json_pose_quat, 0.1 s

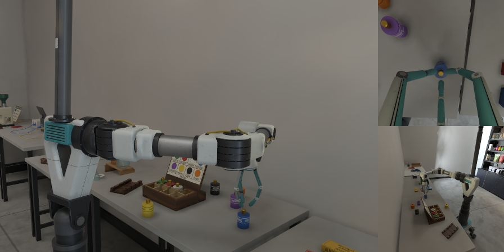R 488 -470 101, 0 0 -100, -66 -75 -1, 28, tips 0 -20 199, 18 10 200, -18 11 199. Base. Camera -657 -987 610, 81 56 -16, 57 -82 1
{"arm": {"position": [0.488, -0.470, 0.101], "rotation": [0.003, -0.936, 0.351, -0.001], "gripper": 0.028, "thumb": [0.000, -0.020, 0.199], "index": [0.018, 0.010, 0.200], "middle": [-0.018, 0.011, 0.199]}, "base": [0.000, 0.000, 0.000]}

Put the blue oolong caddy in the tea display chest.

{"arm": {"position": [0.486, -0.470, 0.095], "index": [0.017, 0.010, 0.199]}}
